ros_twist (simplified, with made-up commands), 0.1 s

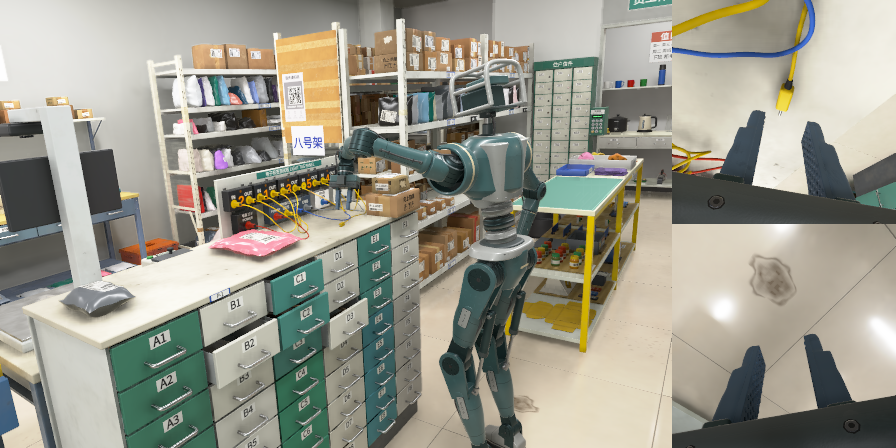R 93 -379 584, -1 -1 -100, 44 90 -1, 34. L 435 364 1119, -16 35 -92, -92 -39 1, 32. Base. Camera -894 1686 1515, 70 -67 -24, -70 -71 -6

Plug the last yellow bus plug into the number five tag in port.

right_twist: {linear: {x: 0.000, y: 0.000, z: 0.000}, angular: {x: 0.00, y: 0.00, z: 0.00}}
right_gripper: {position: 0.034}
left_twist: {linear: {x: -0.002, y: 0.003, z: -0.008}, angular: {x: 0.00, y: 0.00, z: 0.00}}
left_gripper: {position: 0.032}
cmd_vel: {linear: {x: 0.000, y: 0.000}, angular: {z: 0.00}}
